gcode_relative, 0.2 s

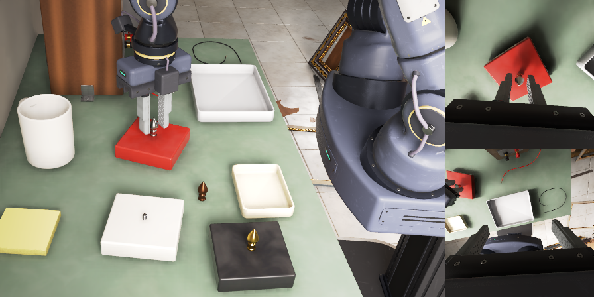R 434 -112 1115, 0 0 -100, 0 -100 0, 110. L 507 136 854, 0 0 -100, -78 -63 0, 26. Camera 432 850 1320, -5 -81 -58, -100 0 9

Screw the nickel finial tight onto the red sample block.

T2 G91 G1 X-0.4 Y0.7 Z0.4 A0.0 B0.1 C13.0 S11.6
